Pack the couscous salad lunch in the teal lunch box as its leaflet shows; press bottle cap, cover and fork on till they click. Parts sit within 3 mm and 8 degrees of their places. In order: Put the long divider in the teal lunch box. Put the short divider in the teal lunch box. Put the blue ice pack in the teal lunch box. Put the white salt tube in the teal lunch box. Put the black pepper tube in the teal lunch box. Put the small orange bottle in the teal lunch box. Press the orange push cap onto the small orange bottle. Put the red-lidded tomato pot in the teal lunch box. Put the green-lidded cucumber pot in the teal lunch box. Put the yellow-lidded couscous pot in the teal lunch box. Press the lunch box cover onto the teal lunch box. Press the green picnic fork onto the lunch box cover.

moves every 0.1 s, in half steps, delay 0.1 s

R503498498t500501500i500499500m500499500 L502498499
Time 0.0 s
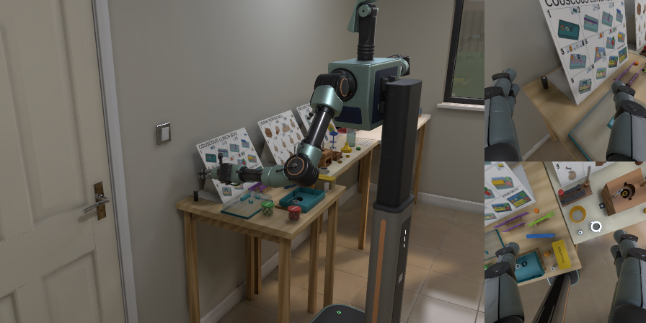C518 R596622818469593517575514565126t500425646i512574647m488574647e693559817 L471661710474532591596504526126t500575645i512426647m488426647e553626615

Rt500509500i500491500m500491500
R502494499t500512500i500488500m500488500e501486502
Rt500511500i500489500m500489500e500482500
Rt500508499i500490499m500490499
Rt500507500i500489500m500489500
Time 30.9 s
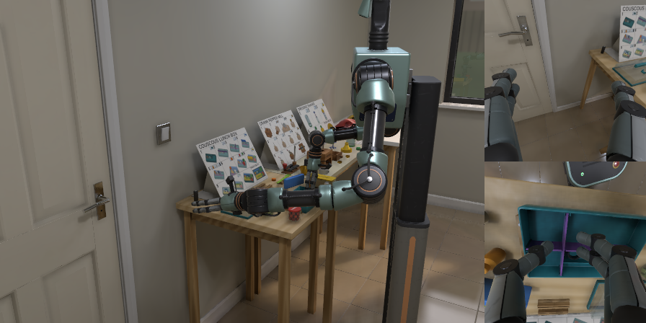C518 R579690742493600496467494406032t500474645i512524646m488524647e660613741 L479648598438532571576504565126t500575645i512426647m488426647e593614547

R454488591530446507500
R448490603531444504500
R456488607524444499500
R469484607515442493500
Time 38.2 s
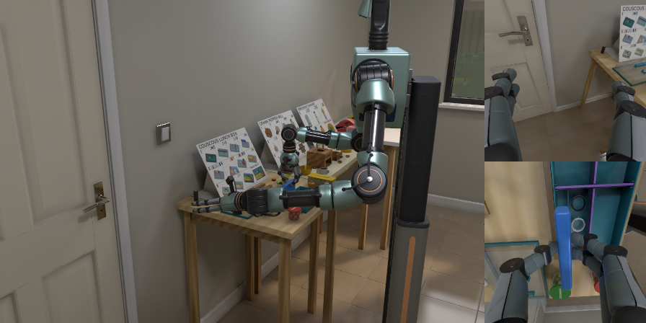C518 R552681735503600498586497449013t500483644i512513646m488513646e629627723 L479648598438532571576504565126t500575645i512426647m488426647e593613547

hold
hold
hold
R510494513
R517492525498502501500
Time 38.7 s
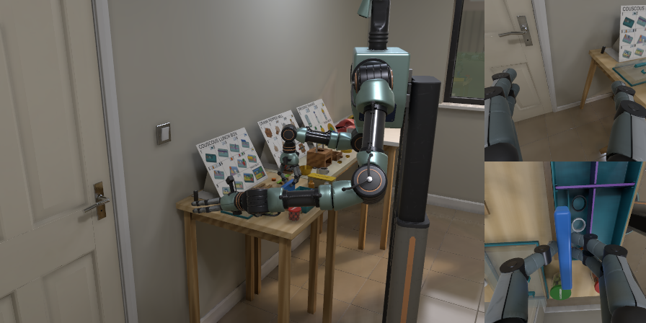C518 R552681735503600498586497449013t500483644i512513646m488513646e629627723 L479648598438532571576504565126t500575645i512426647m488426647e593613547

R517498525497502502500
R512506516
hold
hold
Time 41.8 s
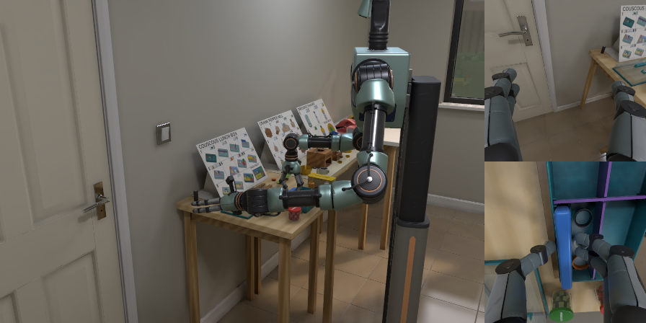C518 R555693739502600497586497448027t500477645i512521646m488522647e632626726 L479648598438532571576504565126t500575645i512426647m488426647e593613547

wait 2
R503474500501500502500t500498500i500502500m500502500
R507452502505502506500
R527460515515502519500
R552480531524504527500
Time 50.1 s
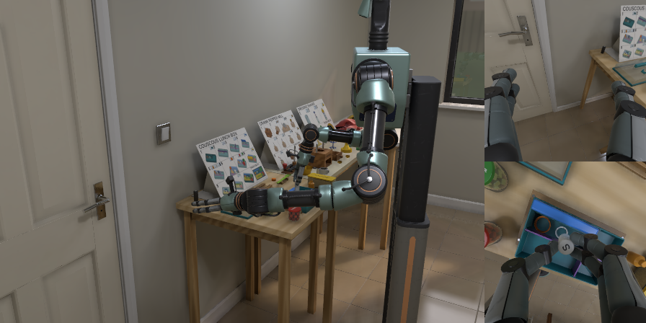C518 R561678733479597509514494599013t500484645i512514646m488513647e652623718 L479648598438532571576504565126t500575645i512426647m488426647e593614547

R498496494500548507500
R500504497499536506500
R503510500500524503500
R504508502500512500500
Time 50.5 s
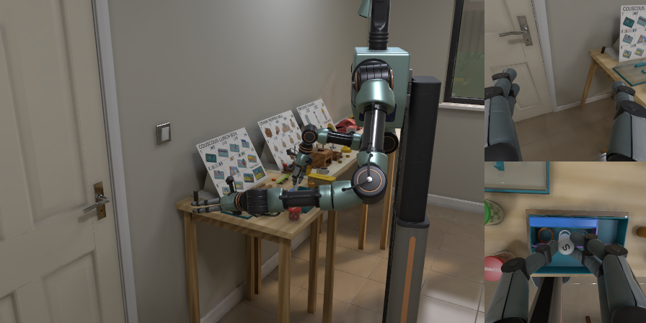C518 R560677731479596516547496588013t500484645i512514646m488513647e650624709 L479649598438532571576504565126t500575645i512426647m488426647e593614547

R504502502500504500500
R503500500
hold
R503500500
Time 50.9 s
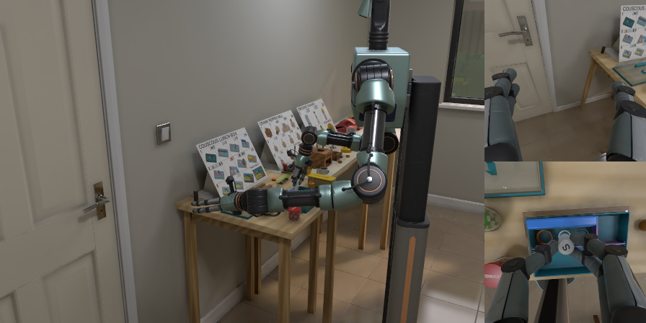C518 R560679731480596517553496585013t500484645i512514646m488513647e650625707 L479648598438532571576504565126t500575645i512426647m488426647e593614547

R501508502501500494500
R501518502500500490500
R500528500
R501536502
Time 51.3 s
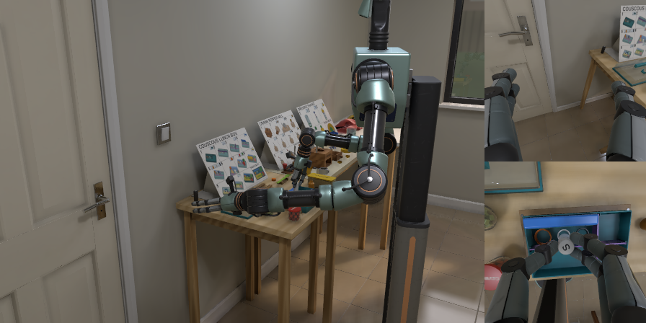C518 R560682731484597517552494585013t500484645i512514646m488513647e648625707 L479648598438532571576504565126t500575645i512426647m488426647e593614547

R503540500
R503538500500500500500
R503530500
R501520502
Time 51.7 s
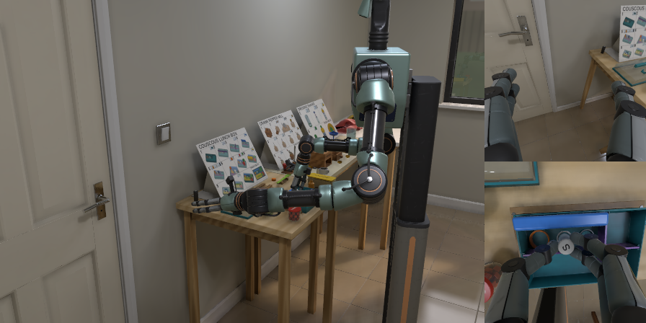C518 R560690731485597517552493585013t500484645i512514646m488513647e647626707 L479648598438532571576504565126t500575645i512426647m488426647e593613547

R501514502
R501510502
Rm500490495
hold
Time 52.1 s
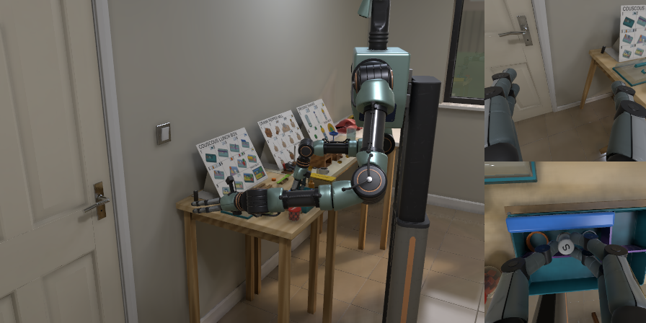C518 R560693731485597517552493585013t500484645i512514646m488513647e646626707 L479649598438532571576504565126t500575645i512426647m488426647e593614547

hold
hold
Rt500508497i500494498m500493497
Rt500503499i500498499m500497499
Rt500499500i500501500m500501500
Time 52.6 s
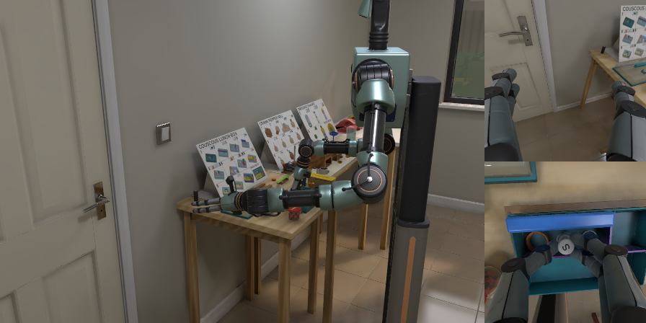C518 R560693731485597517552493585013t500484645i512514646m488513646e646626707 L479648598438532571576504565126t500575645i512426647m488426647e593613547

Rt500498500i500502500m500502500
Rt500497500i500503500m500503500
Rt500496500i500504500m500504500
hold
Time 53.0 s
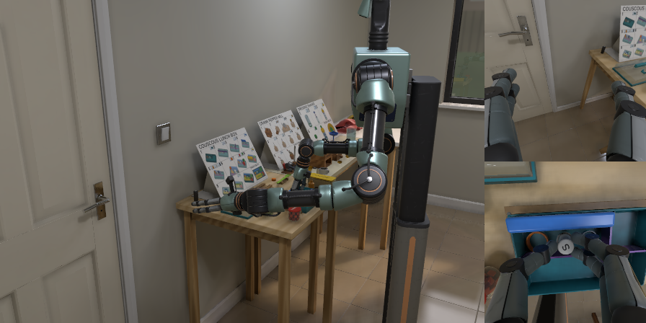C518 R560693731485597517552493585017t500481646i512516646m488515647e646626707 L479648598438532571576504565126t500575645i512426647m488426647e593614547

Rt500499500i500503500m500504500
Rm500503500
hold
hold
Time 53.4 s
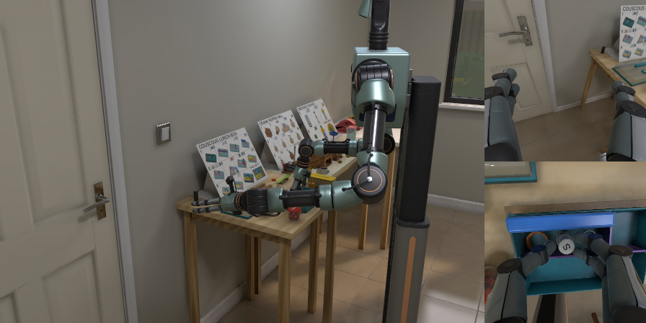C518 R560693731485597517552493585024t500479646i512520646m488519647e646626707 L479648598438532571576504565126t500575645i512426647m488426647e593613547

R503474500500496500500t500497500i500504500m500504500
R503448508501488502500
R507448535508472504500t500497500
R510462565515454503500
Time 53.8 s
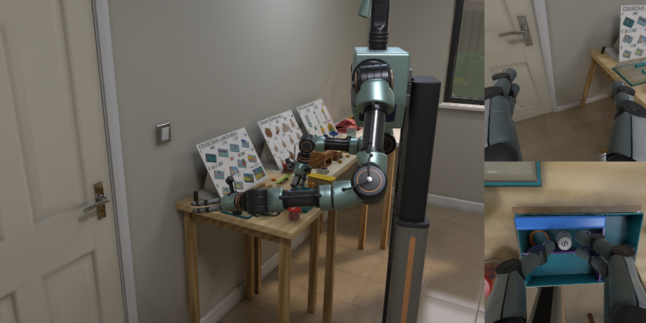C518 R560686733482597517547493588029t500476646i512523646m488523647e648625708 L479649598438532571576504565126t500575645i512426647m488426647e593613547

R513474596521448501500
R511478615524448499500
R511484623525450493500
R512488620525454490500
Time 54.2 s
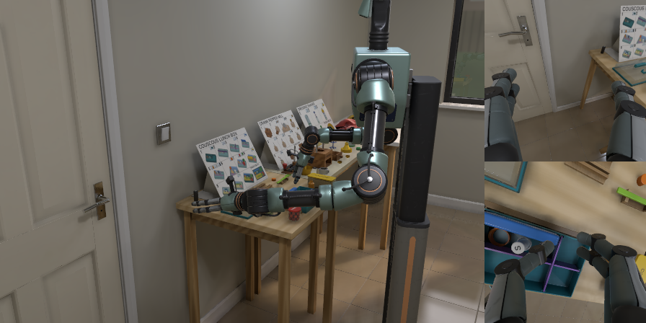C518 R562681754475594524511478597031t500475646i512524647m488523647e655620731 L479648598438532571576504565126t500575645i512426647m488426647e593614547

R510490608523460490500
R509490594520466490500
R510492578517474492500
R509494561512480493500
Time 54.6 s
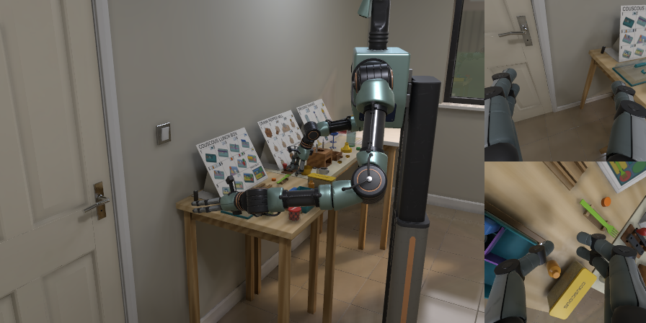C518 R563679776474591532481463591031t500475646i512524647m488524647e656607755 L479648598438532571576504565126t500575645i512426647m488426647e592614547

R507496535
hold
R502498499501500502500
R500498497
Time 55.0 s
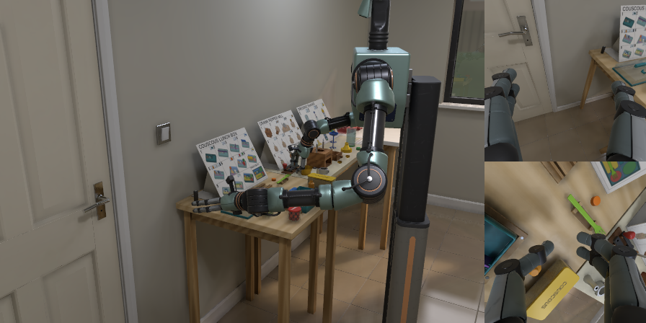C518 R564679783474591534475460588031t500475646i512524647m488524647e655601761 L479648598438532571576504565126t500575645i512426647m488426647e593613547

hold
R502498499500500500500
hold
B500503501
B501511504
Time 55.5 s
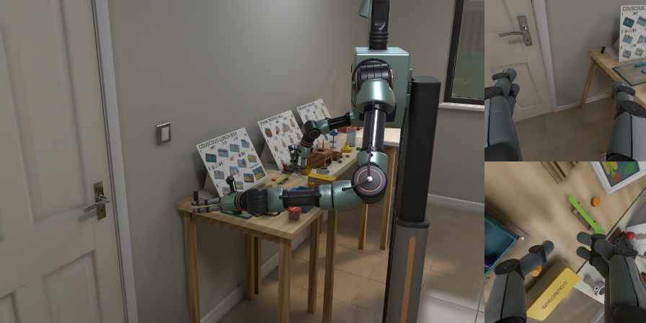C518 R564679783474590534474460588031t500475646i512524647m488524647e655602761 L479648598438532571576504565126t500575645i512426647m488426647e593613547

R502498499 B503524508
B504536513
R497492487 B505547516
B505555519
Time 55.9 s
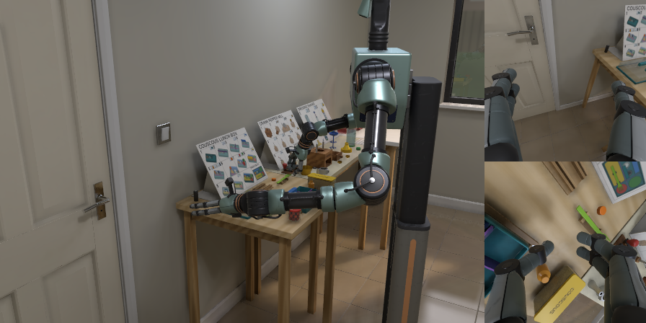C518 R559679774473591533472460588031t500475646i512524647m488524647e650602753 L478648588436532570574504567126t500575645i512426647m488426647e592613538

B506560521
B506563523
B506564523
B506562522
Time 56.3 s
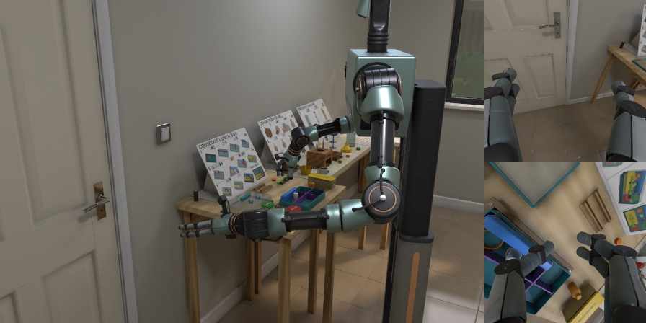C518 R545678747471590532468460586031t500475646i512524647m488524647e637602730 L474649556432532566571504571126t500575645i512426647m488426647e592613511

B506557520
B505552518
B504541515
B503531512
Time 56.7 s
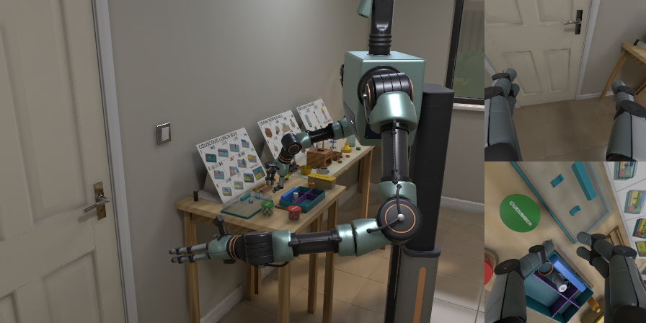C518 R531678713469590530462459583031t500475646i512524647m488524647e625602706 L473649518428532562566503575126t500575645i512426647m488426647e594613485

B502518507
B502506503
B509499504
B521496510
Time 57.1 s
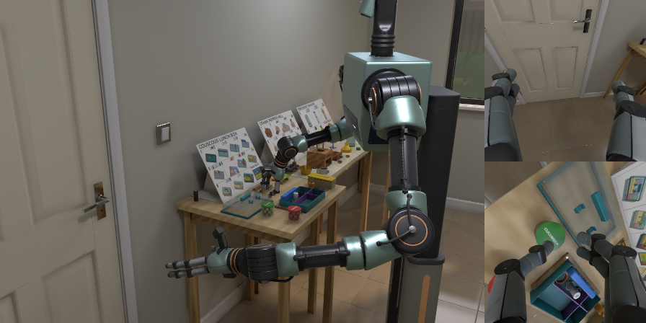C518 R527678702468590529460459582031t500475646i512524647m488524647e620601697 L474649505426532560564504577126t500575645i512426647m488426647e595614475

B536494516
B547494522
B556494525
B560494528
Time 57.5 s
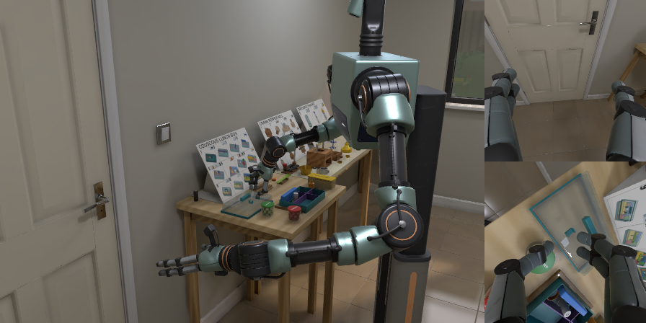C518 R510678702467590527457459580031t500475646i512524647m488524647e602602699 L465647503424532556560504580126t500575645i512426647m488426647e586614477

B561493529
B559493528
B552493524
B545494521
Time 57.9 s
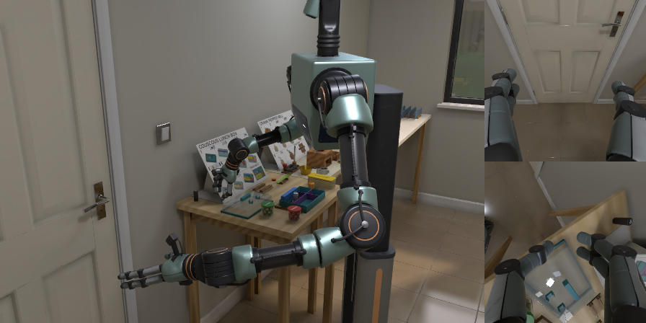C518 R472679695465590525450460576031t500475646i512524647m488524647e566602701 L444649493420532550554504584126t500575645i512426647m488426647e569613478

B534496516
B521497510
hold
hold
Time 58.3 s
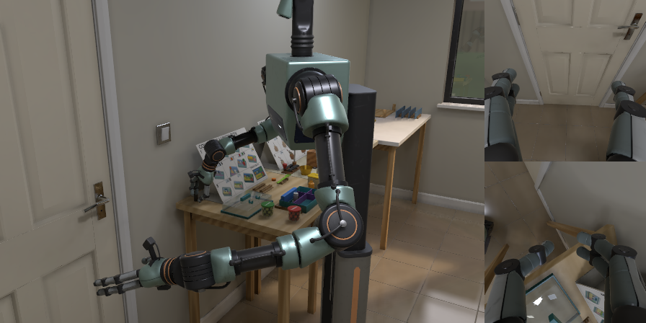C518 R451679690464591523446460574031t500475646i512524647m488524647e545601701 L433649487417532546549504587126t500575645i512426647m488426647e559613478

hold
hold
hold
hold
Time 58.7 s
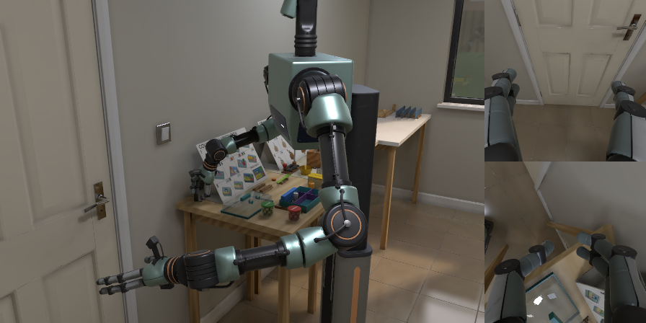C518 R453678690463590523446459574031t500475646i512524647m488524647e545601701 L436648487417532546549504587126t500575645i512426647m488426647e559613478

hold
hold
hold
hold
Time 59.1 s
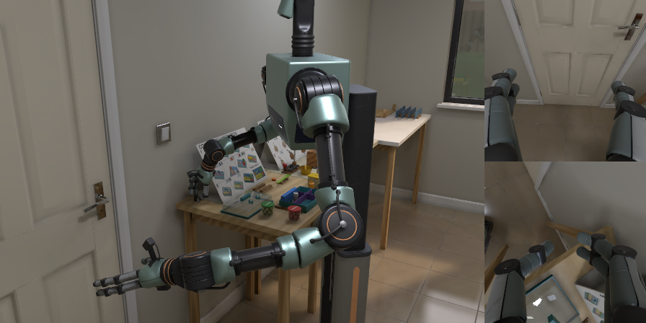C518 R451679690464590523446460574031t500475646i512524647m488524647e545602701 L433649487417532546549504587126t500575645i512426647m488426647e559614478

R495502526505492496500
R486508554512484493500
R480510579516476488500
R480512591516474485500
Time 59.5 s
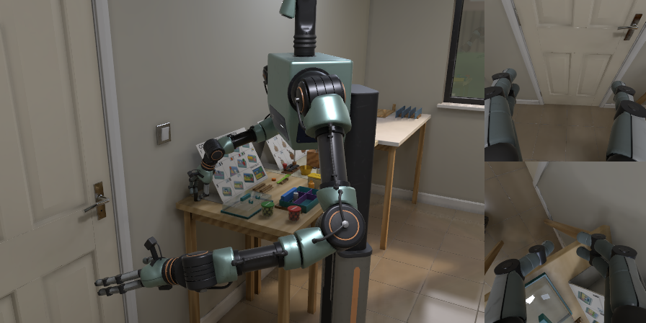C518 R450679696465590525441458569031t500475646i512524647m488524647e543600702 L434648487417532546549504587126t500575645i512426647m488426647e559614478

R478510605517472482500
R482510607516472478500
R483506609511474471500
R486504599506480468500
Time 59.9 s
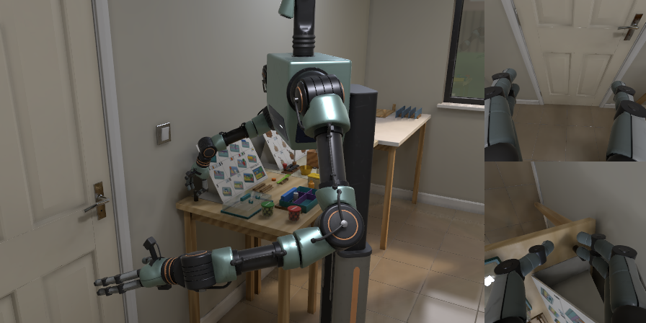C518 R445682717472592529423461550031t500475646i512524647m488524647e535597706 L434648487417532546549504587126t500575645i512426647m488426647e559613478

R489500584500484467500
R494498565496488468500
R499496544492490470500
R501496527492492476500
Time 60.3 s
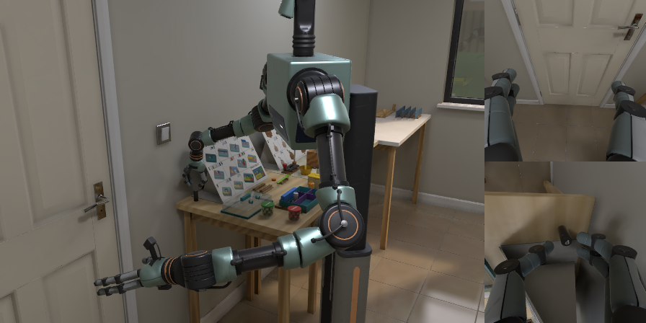C518 R443683736491596526410481540031t500475646i512524647m488524647e521599703 L434648487417532546549504587126t500575645i512426647m488426647e559613478

R503504513494496482500
R502512506496498488500
R502510499
R502502499
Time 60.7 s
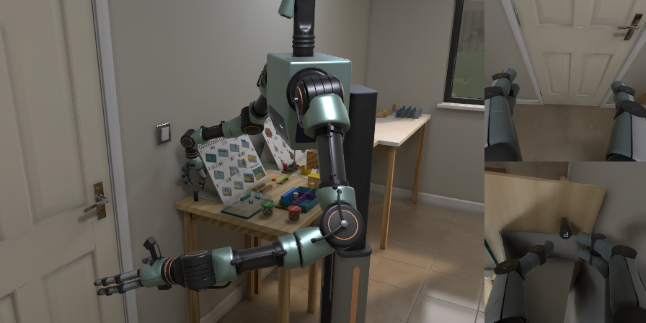C518 R443685740504598520407496537031t500475646i512524647m488524647e510600698 L434648487417532546549504587126t500575645i512426647m488426647e559613478

hold
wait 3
R502496499
hold
hold
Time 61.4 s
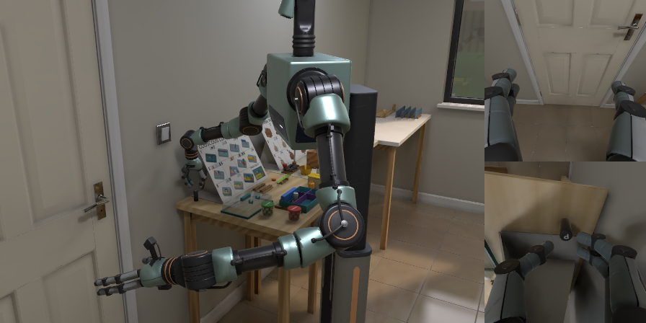C518 R443685740504598521407496537031t500475646i512524647m488524647e509600697 L434648487417532546549504587126t500575645i512426647m488426647e559613478

hold
R504514505
R505530506
R501534502500498500500
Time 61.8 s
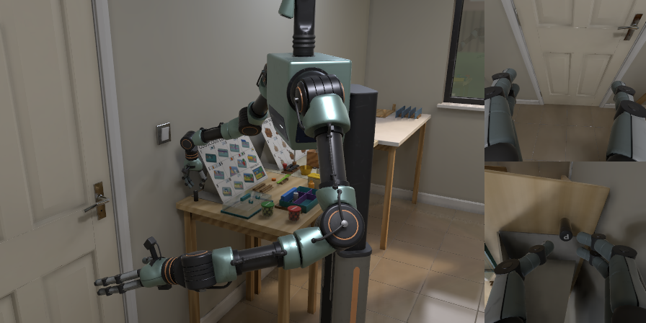C518 R444687740504598521407496537031t500475646i512524647m488524647e508601697 L434648487417532546549504587126t500575645i512426647m488426647e559613478

R501530502
R502522499
R504512499
R504506499
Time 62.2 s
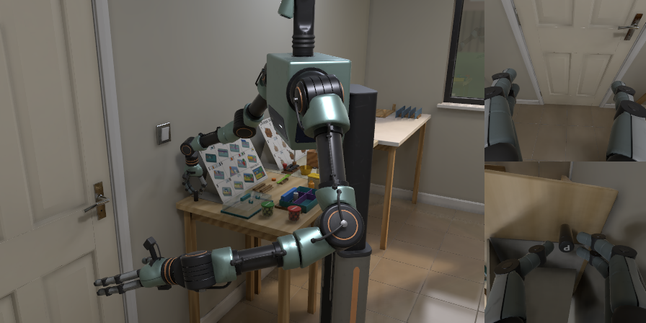C518 R443694741504598521407497536031t500475646i512524647m488524647e504602693 L434648487417532546549504587126t500575645i512426647m488426647e559613478

hold
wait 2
Rt500505500i500495500m500495500
hold
Rt500505500i500495500m500495500
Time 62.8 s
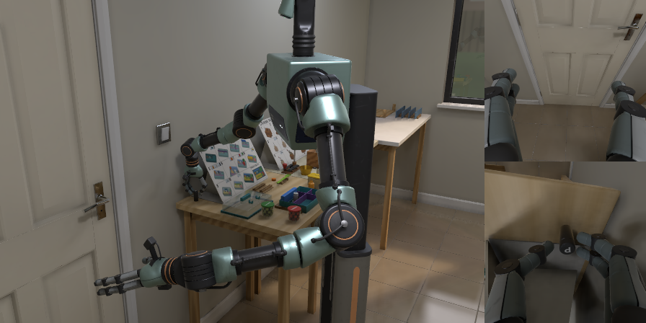C518 R443694741504598521407496536030t500476646i512523647m488523647e503602692 L434648487417532546549504587126t500575645i512426647m488426647e559613478

Rt500505500i500495500m500495500
Rt500505500i500495500m500495500
Rt500505500i500495500m500495500
Rt500505500i500495500m500495500
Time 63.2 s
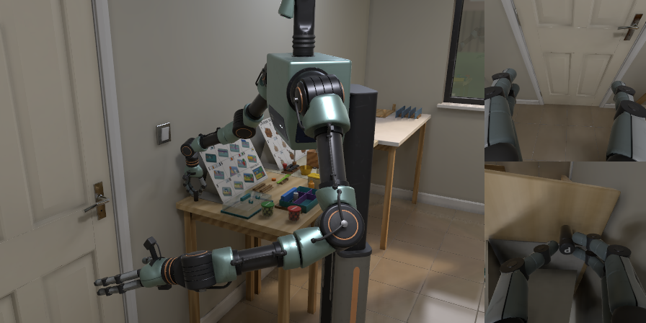C518 R444694741504598521407496536017t500483646i512517647m488517647e503602692 L434648487417532546549504587126t500575645i512426647m488426647e559613478

Rt500502499i500499499m500499499
R502498499t500506497i500496498m500496498
Rt500510496i500493497m500493497
Rt500512495i500491497m500491497
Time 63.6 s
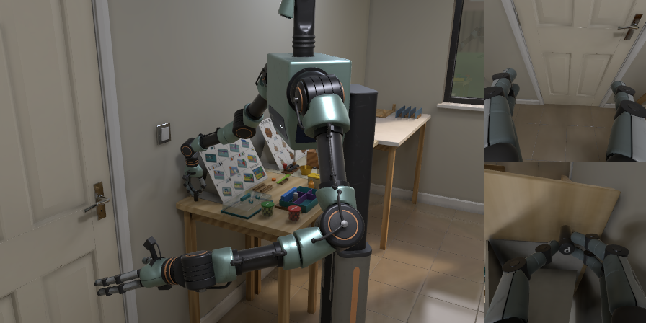C518 R444694741504598521407496536015t500484646i512516647m488515647e503602692 L434648487417532546549504587126t500575645i512426647m488426647e559613478

Rt500511496
hold
hold
R503480500
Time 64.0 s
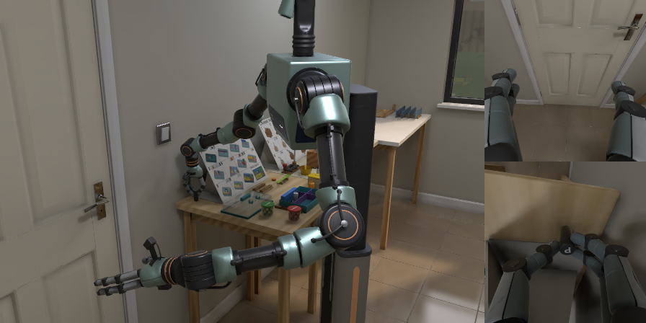C518 R443694740504598521407496536013t500485645i512515646m488515646e503602692 L434648487417532546549504587126t500575645i512426647m488426647e559613478

R503462498500504500500
R505452484503520500500
R505450464503538500500
R506454432502548499500
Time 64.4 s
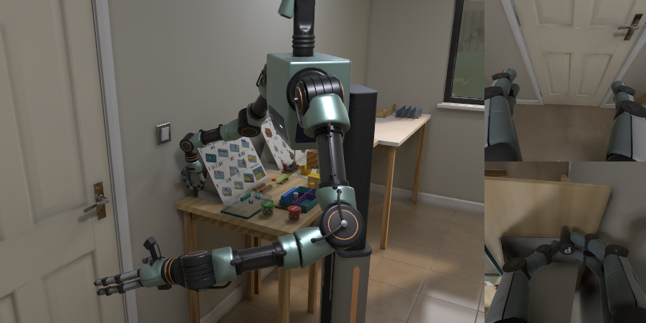C518 R444687738506597522411496545013t500485645i512515646m488515646e508602695 L434648487417532546549504587126t500575645i512426647m488426647e559613478

R508456408502552499500
R510462391499554498500
R509466387499552498500
R509470390499550498500
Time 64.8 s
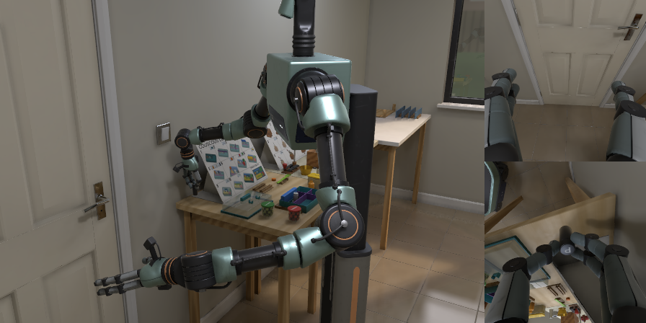C518 R445678718514597518434496575013t500485645i512515646m488515646e513603696 L434648487417532546549504587126t500575645i512426647m488426647e559613478

R508476395499550498500
R508480405498546501500
R507484417498540501500
R508488431498534501500
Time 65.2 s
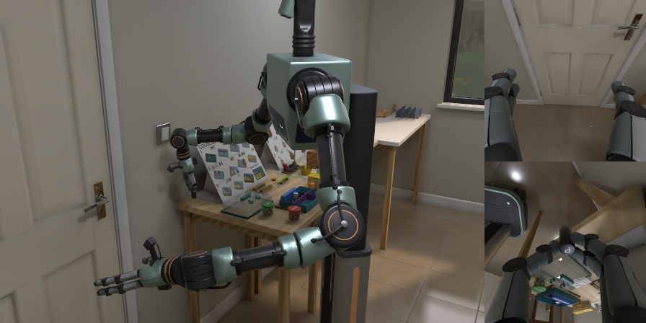C518 R447674697519597512463495593013t500485645i512515646m488515646e515608691 L434648487417532546549504587126t500575645i512426647m488426647e559613478

R506490445498528501500
R502494470500516500500
hold
R503498500
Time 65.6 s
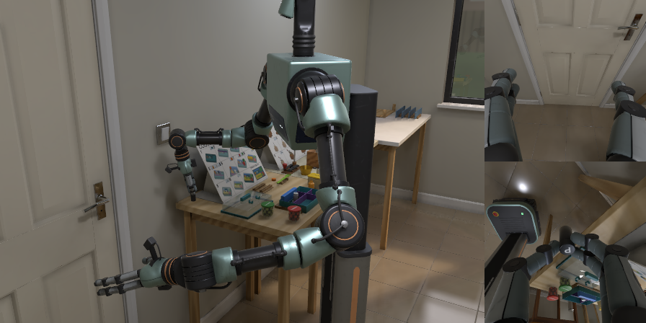C518 R447672687520598509479495598013t500485645i512515646m488515646e515612687 L434648487417532546549504587126t500575645i512426647m488426647e559613478

hold
hold
hold
B494499503
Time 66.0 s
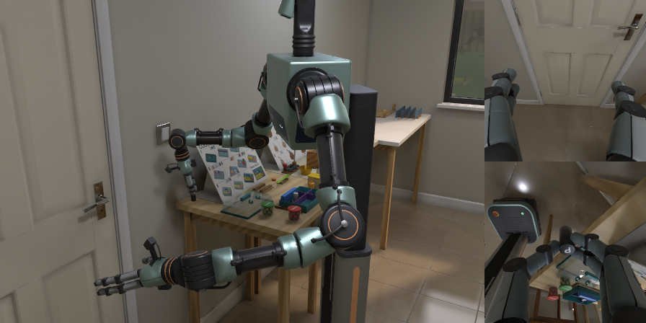C518 R447672687521597509479496598013t500485645i512515646m488515646e515612687 L434648487417532546549504587126t500575645i512426647m488426647e559613478

B483498507
B471496512
B460495517
B451493521
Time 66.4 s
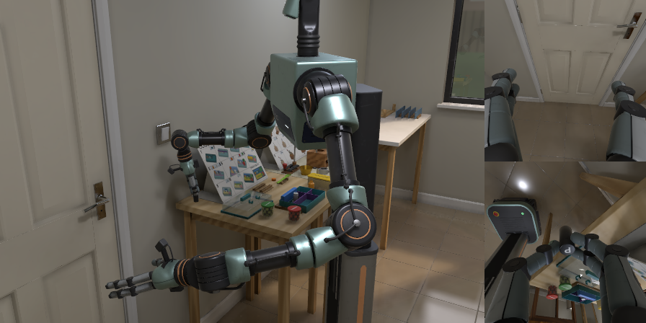C518 R452672686521597509476496597013t500485645i512515646m488515646e519611688 L444649486416532544547504588126t500575645i512426647m488426647e568613479

B442492525
B438491527
B434491528
B435491528
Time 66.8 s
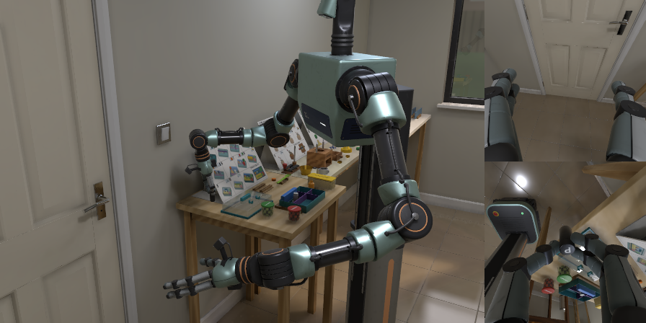C518 R470672686519597511469496595013t500485645i512515646m488515646e535611692 L477648485413532537540504591126t500575645i512426647m488426647e598613487

B437491527
B443492525
B448493523
B455494520
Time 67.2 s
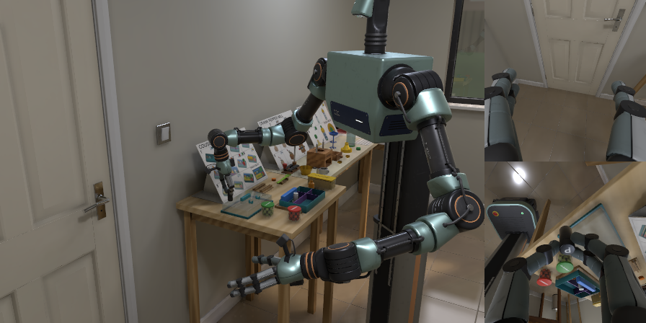C518 R488672686518598512462496592013t500485645i512515646m488515646e552612698 L511648487410532530533504594126t500575645i512426647m488426647e631613499

B467495514
B477497510
B489499505
B495498501
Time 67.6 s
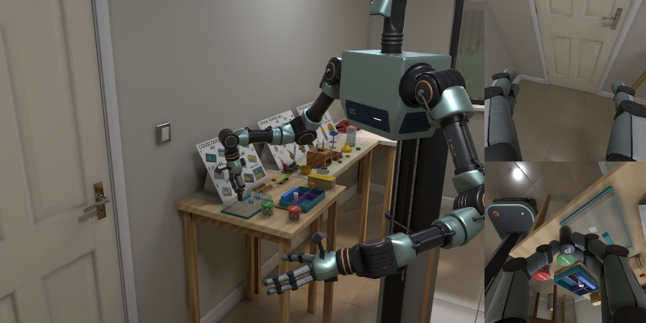C518 R497672687518598513458496591013t500485645i512515646m488515646e562612701 L528648490409532526529504596126t500575645i512426647m488426647e650614507

B492493499
B484487499
B476481498
B468476497
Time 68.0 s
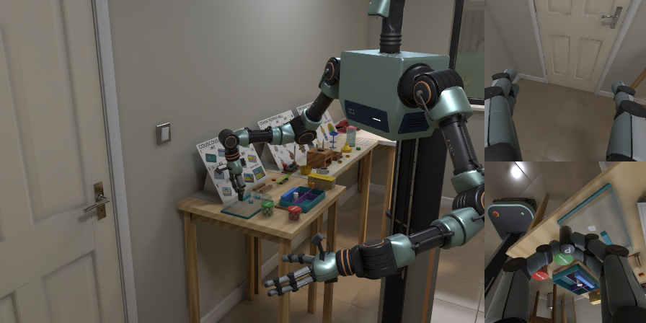C518 R498672691519597514458495591013t500485645i512515646m488515646e564612705 L528650493409532527529503596126t500575645i512426647m488426647e653613511

B462470497
B457467497
B453464497
B449461497
